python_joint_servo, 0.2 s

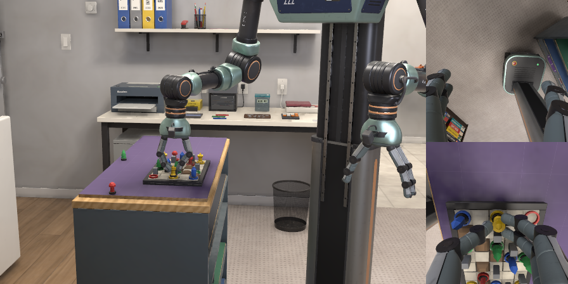R joints -14 14 102 13 -86 52, 342 -313 63, 2 -2 -100, 66 -75 3, 10, tips 0 -14 145, 12 14 147, -12 13 147. L joints -21 19 119 18 -96 99, 302 300 128, 0 0 -100, 0 -100 0, 126, tips 0 75 145, 12 -74 147, -12 -74 147. Torso joints 945. Base. Camera 1390 787 464, -73 -66 -21, -67 74 1
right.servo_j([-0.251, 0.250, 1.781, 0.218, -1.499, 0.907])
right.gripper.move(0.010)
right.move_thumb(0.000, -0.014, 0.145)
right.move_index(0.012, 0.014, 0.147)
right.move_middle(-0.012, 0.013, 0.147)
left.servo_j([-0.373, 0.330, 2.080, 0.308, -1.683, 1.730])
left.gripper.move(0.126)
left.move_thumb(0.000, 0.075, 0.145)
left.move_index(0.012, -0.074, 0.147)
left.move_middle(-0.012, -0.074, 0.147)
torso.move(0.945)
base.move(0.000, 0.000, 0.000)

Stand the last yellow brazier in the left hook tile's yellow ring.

right.servo_j([-0.253, 0.248, 1.771, 0.216, -1.488, 0.905])
right.gripper.move(0.000)
right.move_thumb(0.000, -0.009, 0.144)
right.move_index(0.012, 0.009, 0.145)
right.move_middle(-0.012, 0.010, 0.145)
